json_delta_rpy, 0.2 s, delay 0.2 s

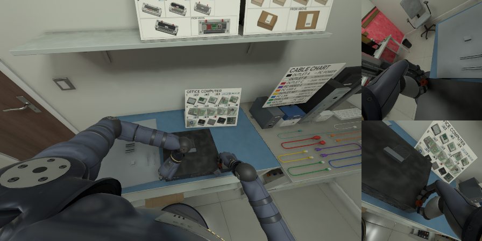R 437 -91 109, 0 -1 -100, 90 44 0, 14, tips 14 31 124, 24 61 125, 6 59 124, -10 43 56, -22 42 51. L 287 173 109, 0 0 -100, 90 -43 0, 15, tips 13 -31 124, 24 -62 125, 6 -61 125, -10 -43 56, -22 -42 51. Base. Camera 121 28 787, 60 24 -76, 37 -93 0

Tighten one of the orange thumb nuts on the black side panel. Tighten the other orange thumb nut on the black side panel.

{"right": {"position": {"x": -0.6, "y": -0.3, "z": -0.3}, "rotation": {"roll": 0.2, "pitch": 0.5, "yaw": 24.3}, "grip": 0.22}, "left": {"position": {"x": 0.1, "y": 0.4, "z": -0.2}, "rotation": {"roll": -0.2, "pitch": -0.2, "yaw": 24.0}, "grip": 0.22, "ring": {"ring_x": 0.1, "ring_y": 2.2, "ring_z": 2.2}, "little": {"little_x": -0.3, "little_y": 1.0, "little_z": 2.0}}}
